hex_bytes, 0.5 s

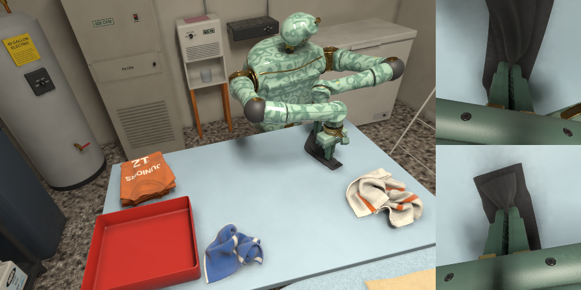R 365 751 860, 1 100 -1, -92 0 -39, 4. L 369 753 1037, 0 100 0, -84 0 54, 3. Base. Camera 1584, -7 60 80, 99 12 0

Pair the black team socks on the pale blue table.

80480A89B800800800FFF80E7FF89C800800800FF3800800800
